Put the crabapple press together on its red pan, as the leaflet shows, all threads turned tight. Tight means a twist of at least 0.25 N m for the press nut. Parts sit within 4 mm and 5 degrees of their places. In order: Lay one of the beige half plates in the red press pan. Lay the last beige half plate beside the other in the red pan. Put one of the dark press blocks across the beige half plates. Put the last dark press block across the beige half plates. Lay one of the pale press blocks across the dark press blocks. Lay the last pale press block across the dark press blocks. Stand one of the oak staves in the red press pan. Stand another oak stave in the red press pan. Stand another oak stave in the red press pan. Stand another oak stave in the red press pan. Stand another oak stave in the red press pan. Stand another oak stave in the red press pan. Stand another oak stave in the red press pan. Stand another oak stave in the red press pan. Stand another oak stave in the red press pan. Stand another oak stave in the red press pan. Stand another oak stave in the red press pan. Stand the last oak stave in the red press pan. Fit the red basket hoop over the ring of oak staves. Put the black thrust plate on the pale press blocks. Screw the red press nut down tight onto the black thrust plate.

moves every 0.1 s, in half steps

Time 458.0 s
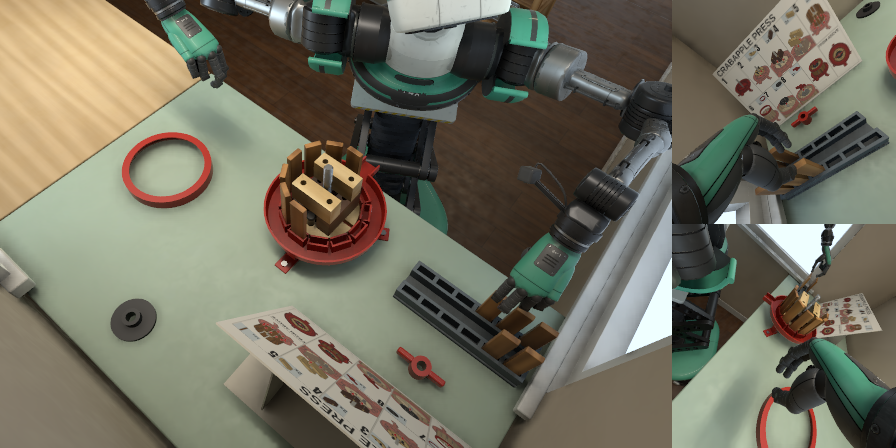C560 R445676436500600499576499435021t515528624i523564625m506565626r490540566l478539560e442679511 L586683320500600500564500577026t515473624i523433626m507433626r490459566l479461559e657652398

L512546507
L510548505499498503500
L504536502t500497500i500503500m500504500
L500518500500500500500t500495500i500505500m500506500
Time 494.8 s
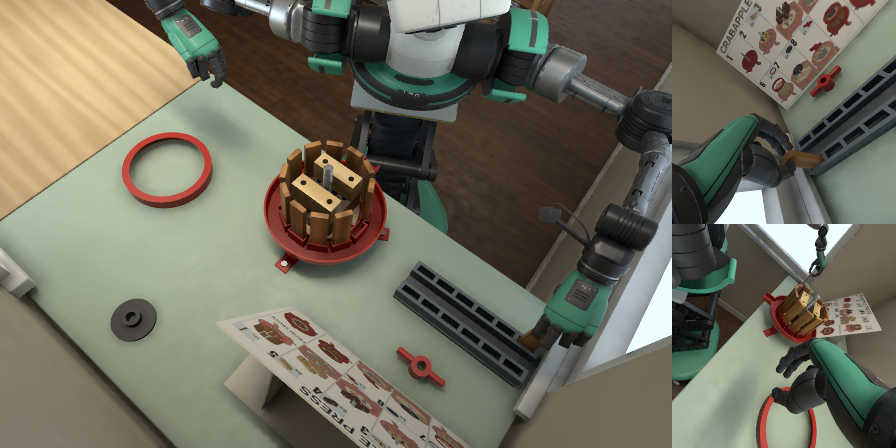C560 R445676436500600499576499435021t515528624i523564625m506565626r490540566l478539560e442679511 L605692307516598488563499577014t515468624i524439625m506439625r490460566l479461559e660659399

Lt500496500i500505500m500505500
Lt500496500i500505500m500505500
Lt500499500i500501500m500501500
Lt500493498i499502499m500503498r500500499
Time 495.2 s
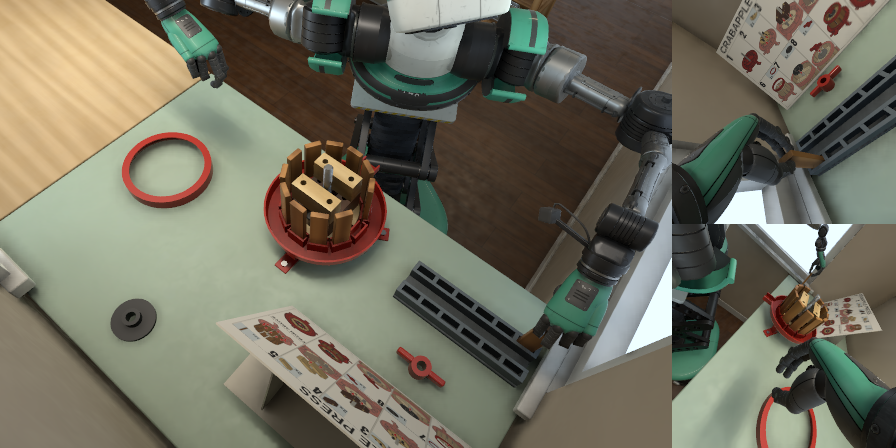C560 R445676436500600499576499435021t515528624i523564625m506565626r490540566l478539560e442679511 L605692307516598488563499577010t515467625i524442626m506442626r490460566l479461559e660659398

Lt501487496i499505498m500505497r500500497l501500498
L500496500t501484494i499507497m500507496
L500478500r500500497l501500497
L496456505500502500500t501485495i498508497m499508497r500500497
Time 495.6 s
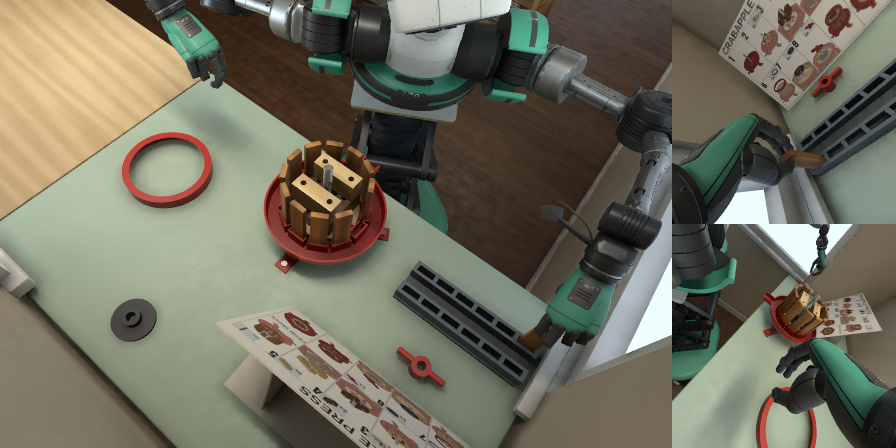C560 R445676436500600499576499435021t515528624i523564625m506565626r490540566l478539560e442679511 L605689307516598488564499577007t515465624i524442625m507443625r490460563l479461556e659658398

L470442524500510500500r500500497l501500498e494476502
L440440543499522498500r500500497l500500498e490472499
L416454561499540498500e488482496
L401472572500554500500r500500497l500500498e487494491
